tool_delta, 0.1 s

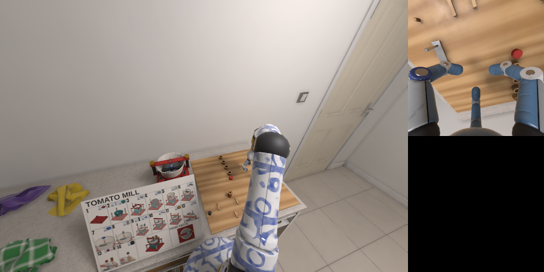R 290 649 582, -2 100 -1, -85 -2 53, 52, tips 0 -34 135, 29 17 135, -29 17 135. Base. Camera 1621, 0 57 82, 100 0 0

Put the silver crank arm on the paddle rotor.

R467459527499498489501t500500501i500501500m499500500 B500500500
